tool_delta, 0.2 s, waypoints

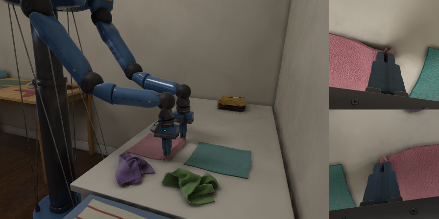R 22 452 902, 5 100 -2, -93 5 37, 3. L 105 451 1095, 4 100 -1, 93 -5 -36, 4. Base. Camera 1287, 1 28 96, 100 -2 0

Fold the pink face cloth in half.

R500500500500500500497 L501499499500500500496 B500500500
